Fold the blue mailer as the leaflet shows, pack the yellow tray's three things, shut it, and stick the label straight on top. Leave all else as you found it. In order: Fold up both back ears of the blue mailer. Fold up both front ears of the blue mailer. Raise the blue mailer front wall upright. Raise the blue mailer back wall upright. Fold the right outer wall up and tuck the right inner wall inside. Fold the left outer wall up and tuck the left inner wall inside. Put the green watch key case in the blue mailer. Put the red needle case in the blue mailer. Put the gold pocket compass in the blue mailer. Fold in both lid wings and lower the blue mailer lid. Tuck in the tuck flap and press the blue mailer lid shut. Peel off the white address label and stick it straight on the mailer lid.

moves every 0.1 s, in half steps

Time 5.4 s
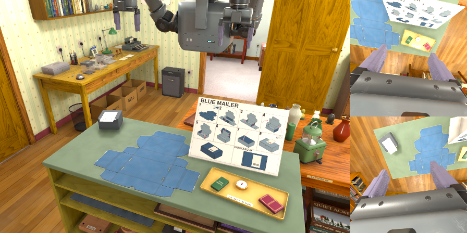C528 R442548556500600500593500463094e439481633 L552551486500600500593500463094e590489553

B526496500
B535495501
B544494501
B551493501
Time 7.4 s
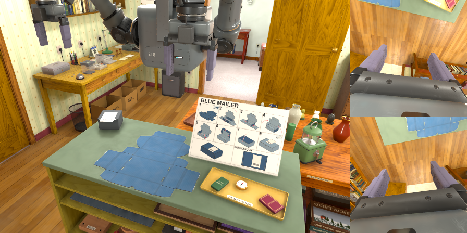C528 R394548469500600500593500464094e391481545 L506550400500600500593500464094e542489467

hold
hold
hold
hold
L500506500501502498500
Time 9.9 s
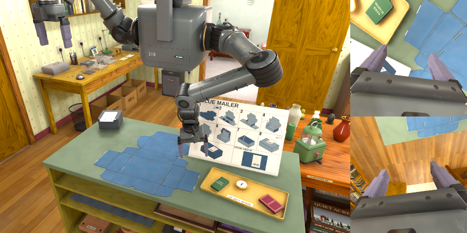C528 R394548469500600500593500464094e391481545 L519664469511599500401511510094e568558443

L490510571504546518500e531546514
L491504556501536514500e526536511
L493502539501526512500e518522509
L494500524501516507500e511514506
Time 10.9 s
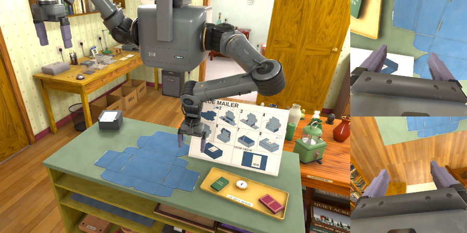C528 R394548470500600500593500464094e391481545 L517664481501600500407500536094e574567445

R496516498502492501500
R495532497505482503500
R492550498506474506500e485518476
R490566497508464506500e476528472
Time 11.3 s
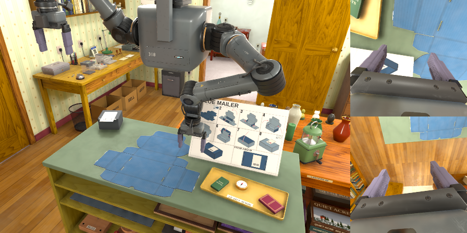C528 R393555469497600503597503476094e390483542 L517664481501600500407501536094e574567445

R489580499511454506500e475532466
R490594502513446505500e474538464
R492606503513440505500e470546462
R496618507514432503500e467554460
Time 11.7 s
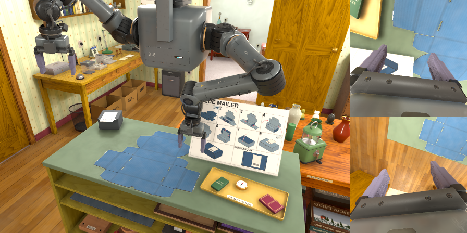C528 R391575469491599510598507516094e384492534 L517664481501600500407501536094e574567445

R500624513515424501500e465562459 L500500500499500502500
R505630521516420499500e466568462
R513634527516416495500e465576463
R521632534515412492500e466582466
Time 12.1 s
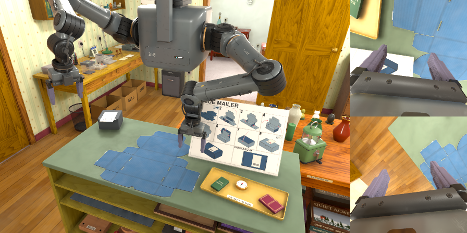C528 R392604473484598515571501570094e376507525 L517664481500600500407500536094e574567445

R527630539515410490500e468586472
R534626547513410489500e471588478
R543620552512410486500e473590483
R547610556510412485500e473592490
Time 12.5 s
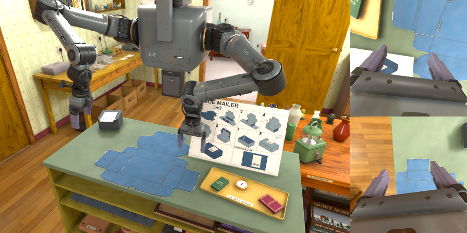C528 R400632483483598514510488599094e370526520 L517664481500600500407500536094e574567445

R552600559507416483500e480590496
R556588561504420484500e479588505
R557576564502424483500e484580509
R556564561501430485500e484576514
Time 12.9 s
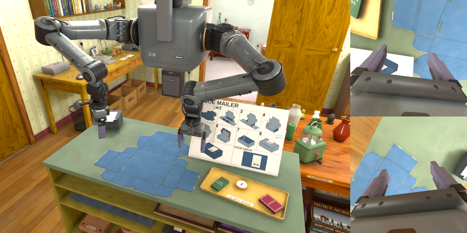C528 R412652497488599508449487585094e365546520 L517664481500600500407500536094e574567445

R552550555499438486500e489570517
R549542553498446487500e491562518
R545532548497452489500e494550515
R539524541497458489500e498544517
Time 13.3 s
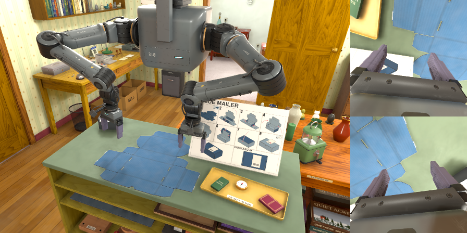C528 R423661508495600503417494556094e364559524 L517664481500600500407500536094e574567445

R532518533497466492500e493538517
R524512526497476494500e497528514
R517506518497484496500e497520510
R508504511499490497500
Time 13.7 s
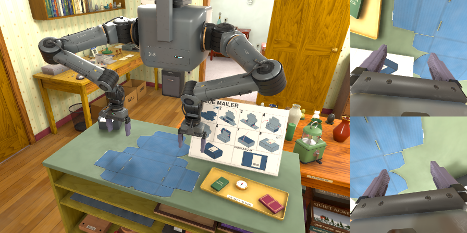C528 R429664514499600500407499538094e363566526 L517664481500600500407500536094e574567446

R504502505
hold
hold
hold
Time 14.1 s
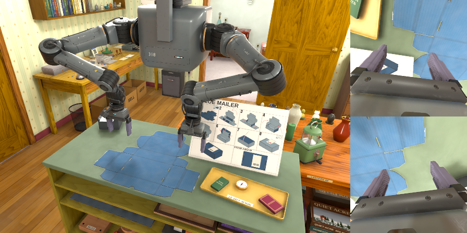C528 R430664515500600500407500536094e363567527 L517664481500600500407500536094e574567445

R499518502500500500460 L500518500500500500460
R499536502500500500460 L500536500500500500460
R499542502500500500460 L501544503502500501460
R498542499499500502460 L500542500
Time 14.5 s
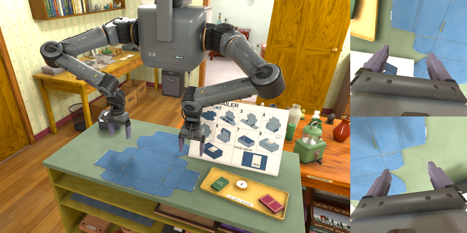C528 R429671515500600500407500536077e363570528 L517671481500600500407500536079e575571446

R501542498499500502460 L498542499500500500460
R500538500500500500460 L498538499500500500460
R499522502500500500460 L500522500499500502460
R500508500498500499462 L502508501499500502460
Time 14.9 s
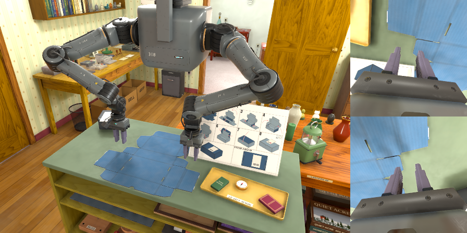C528 R429678515499600500407499536024e365575528 L517678481499600500407499536030e575575448

L500500500500500500470
hold
hold
hold
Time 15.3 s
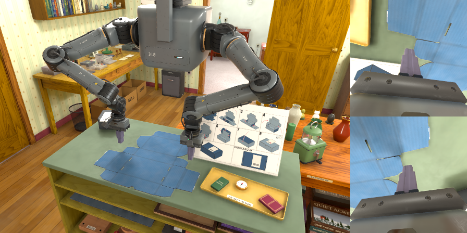C528 R429678515500600500407500536000e364575529 L517678481499600500407499536000e575575448

hold
R500520500 L501522498
R501540498 L501542498
R503548499 L501550503e488522505
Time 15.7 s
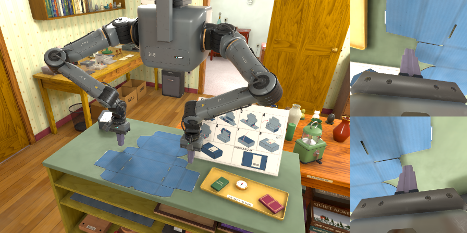C528 R430684515500600500407500536000e365578529 L517684481500600500407500536000e575578449

R504546497 L497546501e486520504
R505530496500500500500 L496530500
R508514497 L492514503500500500500
R509504496 L487504502
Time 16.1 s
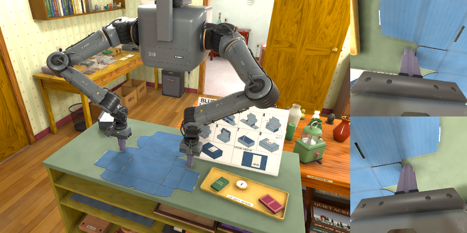C528 R431689514499600500407499536000e367581528 L516689481501600500407501536000e572581449

R511502497 L484504505503500499500
R508502497501500498500 L486502506515500497500
L486500504526500493500
L489490503521500495500
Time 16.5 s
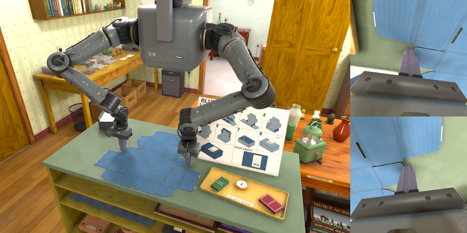C528 R432689514500600501406500535000e368582527 L515689482506599512407501536000e569581448

L486480504
L482466509503500508500
L475458509501500516500
L466458514499500524500
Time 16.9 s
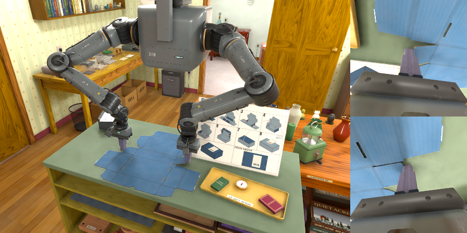C528 R432689514500600500406500535000e368582527 L513682483500599512407495535000e571578448

L452464518497498528500
L435478525498498530500
L421496530498500530500
R502502501 L425512531496500520500e468530501
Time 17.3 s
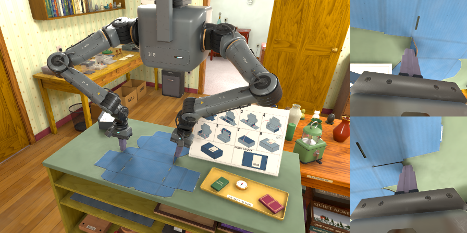C528 R432689514500600500407500535000e368582527 L500678488481598510409478535000e575579449

L431520527496500512500
L440534523
R502502501503500499500 L453542520
R502502501514500494500 L472534510
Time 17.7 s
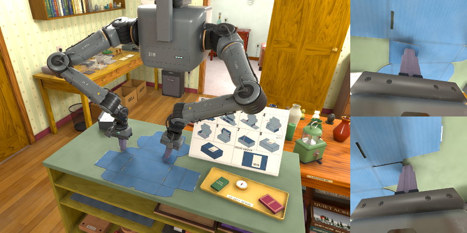C528 R432689514501600502407500535000e368582527 L488686492478597509410476535000e563587449

R504498500525500491500 L489522503
R504490500520500492500e508486481 L500512500
R507480499 L500508500
R514466496497500494500
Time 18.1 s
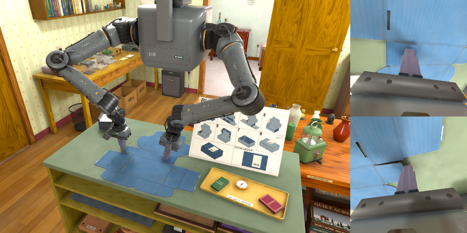C528 R432686514505599513407500536000e369579524 L487687492477597509410476535000e562588450

R519458494492502489500
R531458489485502485500
R544464485480502483500
R561478478479502480500
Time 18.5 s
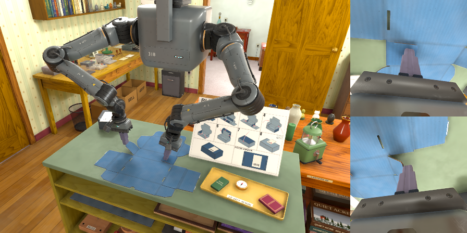C528 R438677511514599502408513537000e364576529 L487687492478597509410476535000e562588450

R576496472479500480500
R578512473484500487500
R569520476489500494500
R561534478e544536460
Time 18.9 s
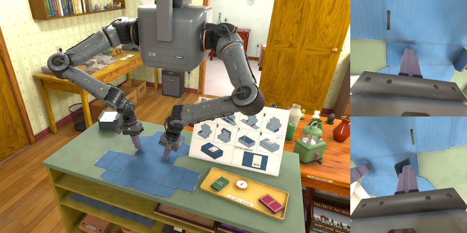C528 R454681505522597492409524534000e369583526 L487687492477597509410476535000e562588450

R547542484e543532466
R528536490
R509520496 L503504499
R496490495 L505486496
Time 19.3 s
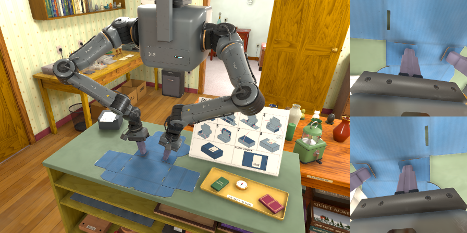C528 R459687503522597492409524535000e376588521 L487687492477597509410476535000e562588450

R483466489 L505468482
R460464465502500505500 L508464446498500495500
R436476441504500509500 L512474413497500489500
R421490436505500512500 L519488399495498488500
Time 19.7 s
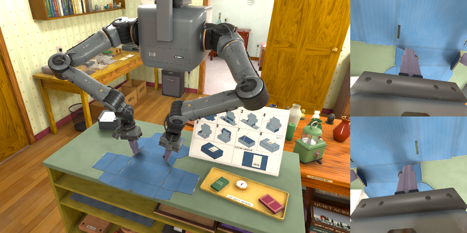C528 R449680494518598494408519535000e372581520 L489680479482598507408481535000e563581447

R413500443505500512500 L525500400495500488500e507464488
R412506449505500512500 L532508404496500486500e506470489
R410510448504500514500 L533510402495500488500e504476493
R411512451504500514500 L535512403495500488500
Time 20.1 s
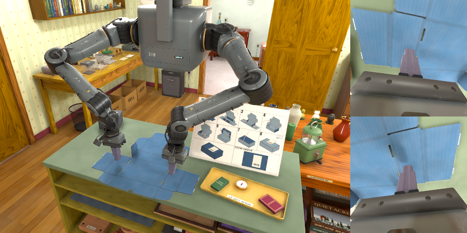C528 R429682483509600497407509535000e370575520 L496682457491600503407490536000e565575445

R413514450505500512500 L533514402495500488500
R419516439502500513500e514488478 L521516400495500488500
R433518435502500513500e523492469 L510518408495500488500
R462512457e518498478 L503512443497500492500
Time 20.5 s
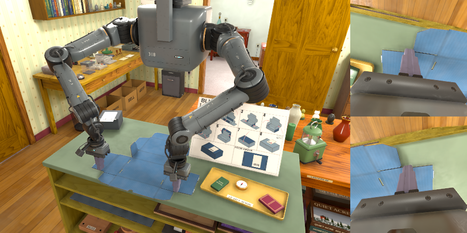C528 R413685470500600500407500536000e372573516 L500685437499600500407499536000e561573444

R487504486 L500504482
hold
hold
R499514481 L498514483
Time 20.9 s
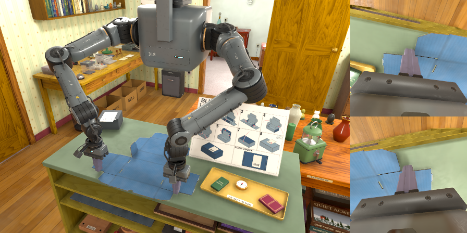C528 R412686469500600500406500535000e373573515 L499686436500600500407500536000e559573444

R496526464 L495526470498498499500
R502520471 L492522480
R507510490 L490510497
R511506497 L488504505
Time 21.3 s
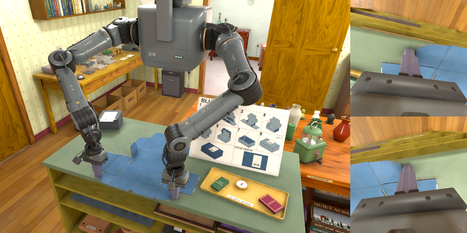C528 R412689464500600500407500536000e377575512 L498689432501600500406501535000e556575444

R511502497 L486504506502500501500
L488502505515500497500
L491498504526500493500
L488490505519500494500
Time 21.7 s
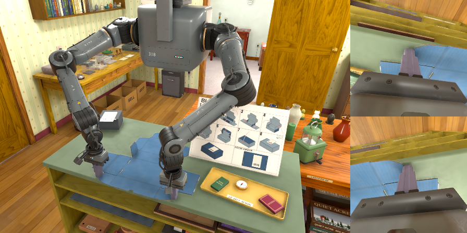C528 R414689464500600500406500535000e378576511 L497689433505599511406501535000e550576444

L488480505507500499500
L483466507503500508500
L477458510501500516500
L466460514500500522500
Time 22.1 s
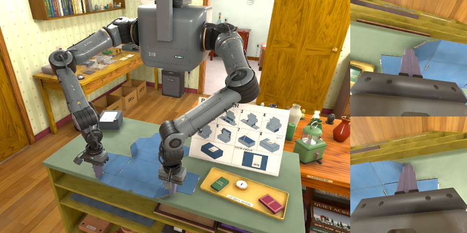C528 R413689464500600500406500535000e378576511 L495682433500599512406496534000e553573443

L452466518497500528500
L435478525496500529500
L425496531497498528500
L429510528497498519500
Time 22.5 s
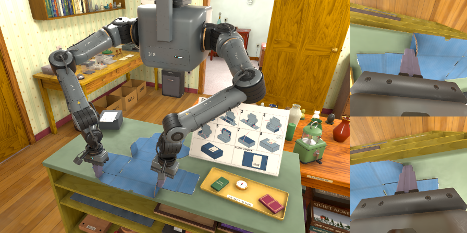C528 R413689464500600500406500535000e378576511 L482678438481598509408479534000e559573444

L432520525496498512500e465520502
L439534522
R504502500503500499500 L452542518
R504502500514498494500 L473536513
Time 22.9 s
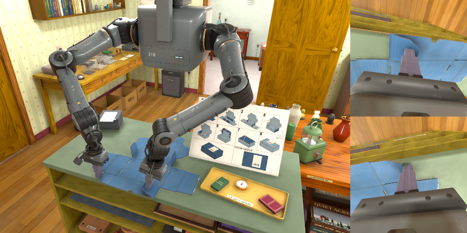C528 R413689464500600502406499535000e378576511 L469686443478597508409476534000e549579445

R505498498525500491500 L491524504
R507490499520500492500 L500512500
R510480498 L502508501
R514468499497500494500
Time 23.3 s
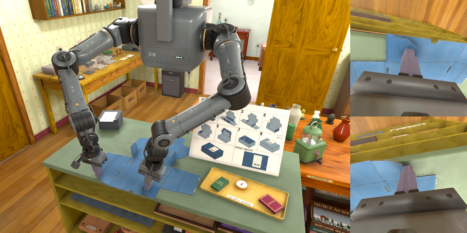C528 R414686463504599513406499535000e383575507 L469687443478597508409476534000e548580446

R520460497490500488500
R531460492486502484500
R543466487483502482500
R562478481478502482500
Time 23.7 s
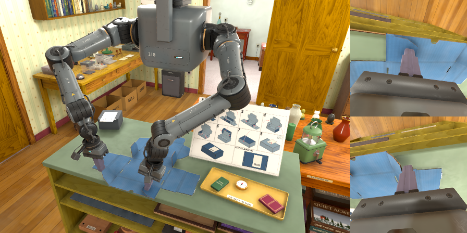C528 R420678461515599502407513535000e375572512 L469687443478597508409476534000e548580446

R577494475478502482500
R571510476486502488500
R568520475492500494500e532520478
R560536480495500497500e543526471
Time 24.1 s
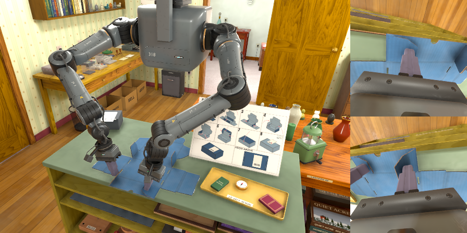C528 R436681455522597492409524534000e378576511 L469687443477597508409476534000e548580446

R549544485e543528475
R529538493
R511518497 L503504504
R500478500 L503482504
